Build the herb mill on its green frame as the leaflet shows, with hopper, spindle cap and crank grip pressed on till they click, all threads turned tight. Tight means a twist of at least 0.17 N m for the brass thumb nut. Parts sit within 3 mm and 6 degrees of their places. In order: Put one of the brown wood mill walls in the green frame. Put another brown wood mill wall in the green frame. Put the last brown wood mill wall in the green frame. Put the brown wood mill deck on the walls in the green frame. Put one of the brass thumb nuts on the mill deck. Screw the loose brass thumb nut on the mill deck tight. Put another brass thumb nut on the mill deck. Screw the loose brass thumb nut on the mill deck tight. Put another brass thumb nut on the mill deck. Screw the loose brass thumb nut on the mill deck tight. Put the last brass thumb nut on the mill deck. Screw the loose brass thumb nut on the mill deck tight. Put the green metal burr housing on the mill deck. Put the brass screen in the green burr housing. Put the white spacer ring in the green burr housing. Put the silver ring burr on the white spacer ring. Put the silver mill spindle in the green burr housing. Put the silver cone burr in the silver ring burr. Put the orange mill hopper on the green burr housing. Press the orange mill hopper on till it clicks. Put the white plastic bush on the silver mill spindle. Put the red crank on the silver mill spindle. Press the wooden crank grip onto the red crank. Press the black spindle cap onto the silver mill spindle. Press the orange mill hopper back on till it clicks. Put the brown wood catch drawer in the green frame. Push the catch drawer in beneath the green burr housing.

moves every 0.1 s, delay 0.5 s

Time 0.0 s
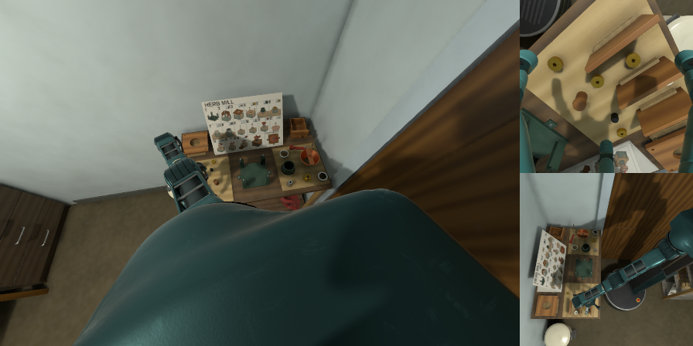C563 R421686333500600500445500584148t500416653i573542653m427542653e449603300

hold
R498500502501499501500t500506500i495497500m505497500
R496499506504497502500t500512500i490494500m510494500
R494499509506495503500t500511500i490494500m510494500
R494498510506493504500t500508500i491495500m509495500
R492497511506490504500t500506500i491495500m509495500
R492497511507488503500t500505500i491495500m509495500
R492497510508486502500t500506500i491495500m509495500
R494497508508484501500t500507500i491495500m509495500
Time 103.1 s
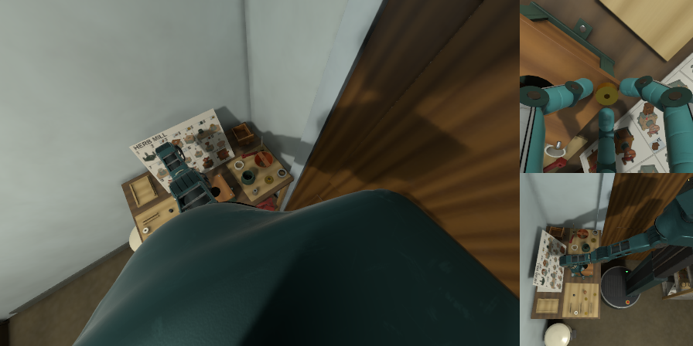C563 R421692329498600502420497559034t500475652i522513652m478512652e449611292

R500500499502442499500
R501500500502442499500
R500500500501442499500
R501501500501442499500
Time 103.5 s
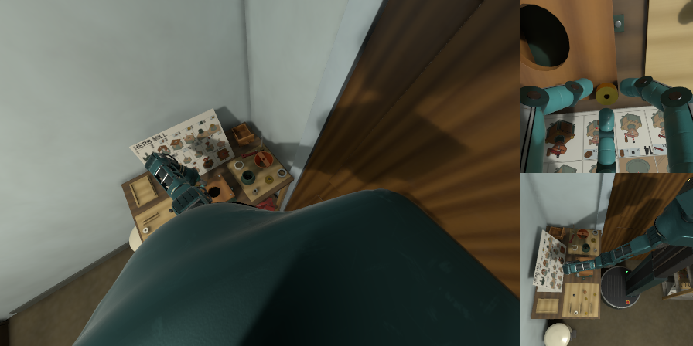C563 R421692329498600502402498482034t500475652i522513652m478512652e453622280

R501500500501442499500
R501500500502447499500
R500500500502456500500
R500501500501467500500
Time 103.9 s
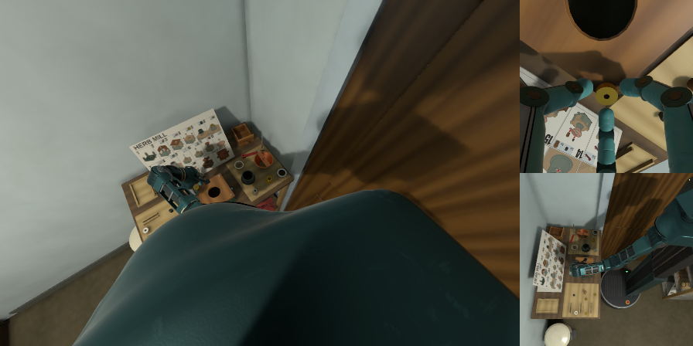C563 R421692329498600502438500422034t500475652i522513652m478512652e461630271

R500500500500478500500
R500500500500488500500
R500500500500495501500
hold
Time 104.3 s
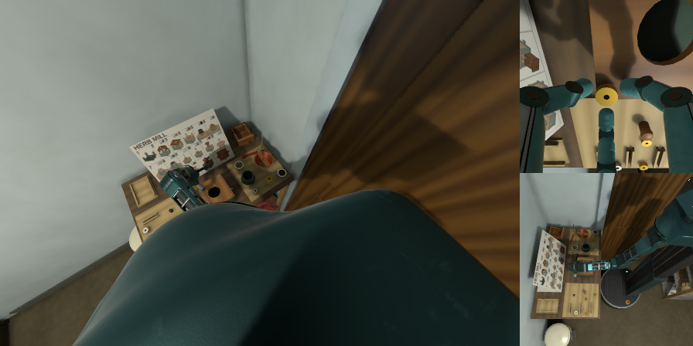C563 R421692329499600502521502402034t500475652i522513652m478512652e473636264

hold
hold
hold
hold
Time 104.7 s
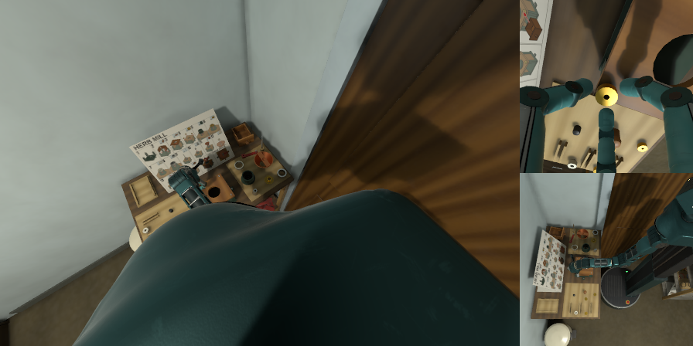C563 R421692329499600502546503411034t500475652i522513652m478512652e474636264

R500502500
hold
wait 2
R500501500500501500500t500505500i496498500m504498500
R500502500500502500500t500510500
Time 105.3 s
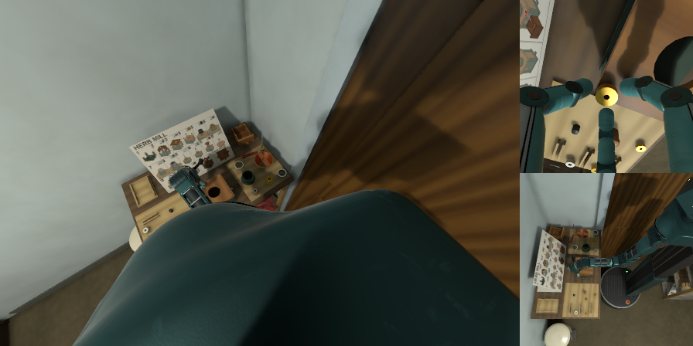C563 R421692329498600502547503412034t500475652i522513652m478512652e475636263

R500502500500503500500t500504500i496498500m504498500
R500501500500506500500t500504500i496498500m504498500
R500500500500513500500t500499500i496498500m504498500
R500500500499522500500t500501500i499499500m501499500
R501500500499535500500t500510495i488493493m512493493
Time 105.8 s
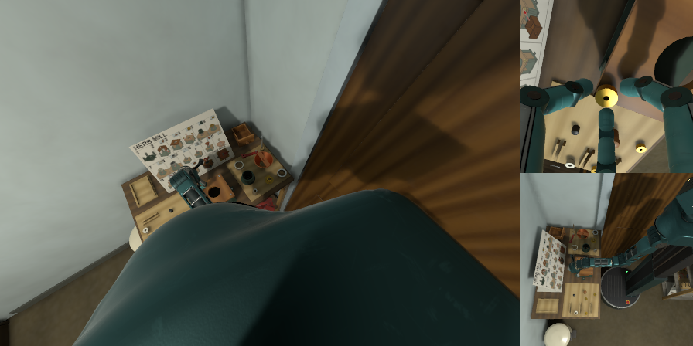C563 R421693329498600502546503411029t500478652i520512652m480512652e475636263

R500500500499547501500t500520490i478487486m523487485
R500500500499554501500t500524486i474485481m528484480
R500499500499555501500t500524486i474485481m528483479
R499499500499555501500i473484481
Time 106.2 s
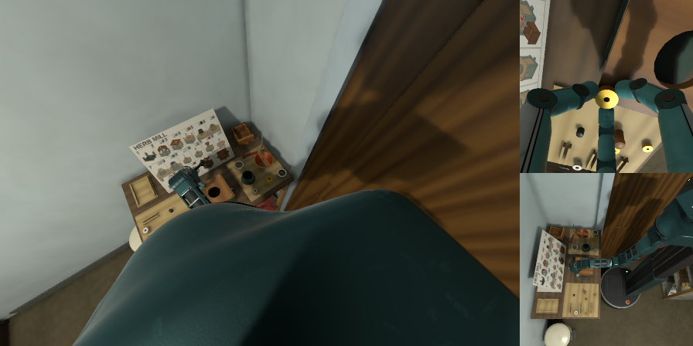C563 R421693329498600502538503408022t500481653i517510653m483510653e474636263

R499499500499555501500
R499499500499555501500m528483479
R499499500499555501500
R499499501499555501500
